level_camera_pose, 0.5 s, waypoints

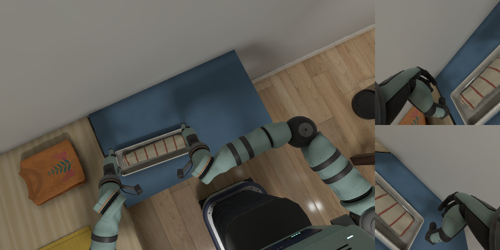R 2 926 119, -5 99 13, -33 -14 93, 20, tips 13 17 91, 14 62 91, 6 36 63. L -243 927 31, -5 99 13, 33 14 -93, 20, tips 13 -17 91, 14 -62 91, 6 -37 62. Base. Camera 1845, 0 99 17, 100 0 0
R500732280495599513467486593020t500500500i500500500m500500500 L439732258495599513533514407020t500500500i500500500m500500500 B500500500

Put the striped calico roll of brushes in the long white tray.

done
